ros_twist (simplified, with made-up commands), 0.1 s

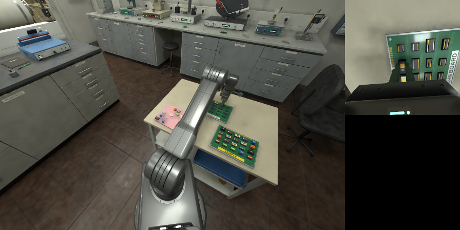R 610 -486 36, 0 0 -100, -79 61 0, 14. Base. Camera -90 -9 736, 66 -6 -75, -9 -100 0

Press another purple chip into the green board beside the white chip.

twist: {linear: {x: 0.000, y: 0.000, z: 0.000}, angular: {x: 0.00, y: 0.00, z: 0.00}}
gripper: {position: 0.029}
cmd_vel: {linear: {x: 0.000, y: 0.000}, angular: {z: 0.00}}
